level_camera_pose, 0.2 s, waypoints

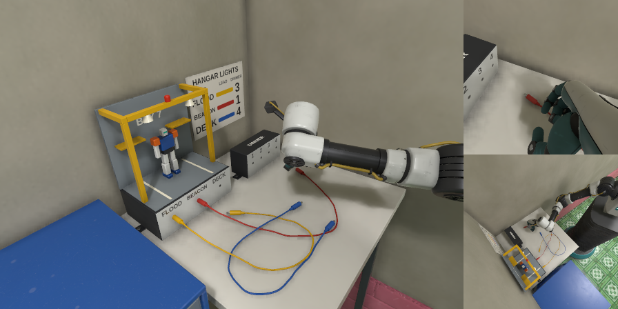R 151 435 690, -27 95 19, 75 8 66, 12, tips 17 27 106, 18 66 107, 6 43 74, -10 40 66, -21 39 60. Base. Camera 497, -3 48 87, 100 7 0
R538609423473595519575508566012t500500500i500500500m500500500r500500500l500500500 B500500500

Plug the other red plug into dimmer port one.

R548610430478595522576502564013t500499500m499500500r500500499
